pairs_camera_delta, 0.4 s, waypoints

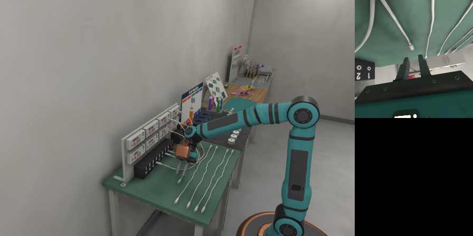R 17 288 1218, -33 88 -35, 91 19 -36, 24. Base. Camera 795, 5 -92 -39

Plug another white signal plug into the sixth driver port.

position x=-2 y=+33 z=+16 rotation rx=+0.2 ry=-0.6 rz=+0.3
